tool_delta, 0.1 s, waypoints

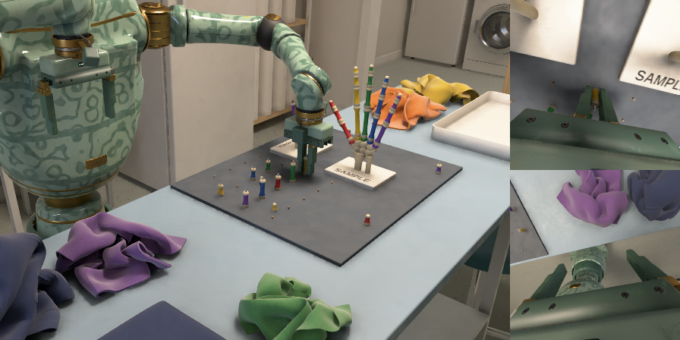R -309 351 946, 0 100 0, -66 0 -75, 110. L 138 565 1213, 1 100 -1, 76 -1 -65, 14. Base. Camera 1391, 1 43 90, 100 -2 0

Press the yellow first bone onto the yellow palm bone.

R500500500500500500500 L499499500501500499486 B500500500
